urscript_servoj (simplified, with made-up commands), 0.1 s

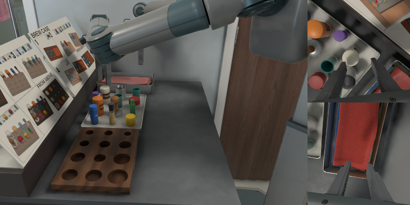R joints 78 -12 -87 35 79 -83 -2, 733 103 144, 0 0 -100, 75 -66 0, 39. L joints 59 41 -60 78 65 -93 -56, 687 357 114, 1 0 -100, 100 6 1, 60. Torso joints 794. Base. Camera -319 894 571, 68 -57 -46, -64 -77 1
right: servoj([1.3688, -0.2031, -1.5156, 0.6077, 1.3800, -1.4561, -0.0385])
right: rq_move(178)
left: servoj([1.0355, 0.7101, -1.0400, 1.3594, 1.1364, -1.6271, -0.9791])
left: rq_move(136)
set_torso([0.794])
set_base([0.000, 0.000, 0.0000])

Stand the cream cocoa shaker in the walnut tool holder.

left: servoj([1.0207, 0.7399, -1.0335, 1.4004, 1.1453, -1.6300, -0.9692])
